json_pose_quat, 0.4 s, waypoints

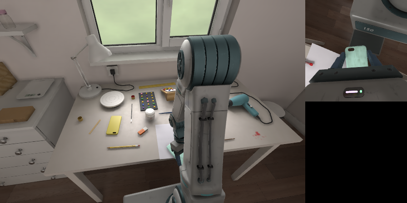R 266 -82 768, -38 -14 -91, -36 93 0, 69. Base. Head -11 42. Camera 5 134 1421, 72 -14 -67, -20 -98 0
{"arm": {"position": [0.266, -0.082, 0.768], "rotation": [0.207, 0.179, -0.961, 0.036], "gripper": 0.069}, "base": [0.000, 0.000, 0.000], "head": [-0.197, 0.740]}

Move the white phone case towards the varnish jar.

{"arm": {"position": [0.291, -0.081, 0.790], "rotation": [0.208, 0.109, -0.972, 0.021], "gripper": 0.065}}
